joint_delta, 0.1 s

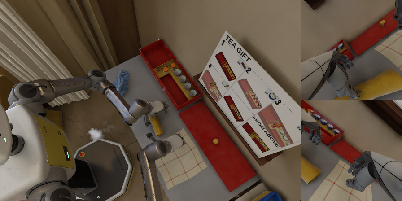R joints 45 58 -66 125 26 -75 80, 595 -206 108, 0 0 -100, 100 1 0, 20, tips 16 33 134, 25 69 136, 6 69 135, -12 69 131. L joints 46 23 -65 104 16 -90 78, 616 -5 65, -1 0 -100, -100 0 1, 75, tips 11 -5 134, 25 -96 136, 6 -96 135, -11 -96 132. Torso joints 760. Base. Camera 448 -347 1169, 14 37 -92, 88 -48 -6

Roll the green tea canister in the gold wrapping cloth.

R500499500499501500500501t500499500i500500500m500500501r500499500 L503499502484500514495498t500498500i500500500m500500500r500500500 B500500500
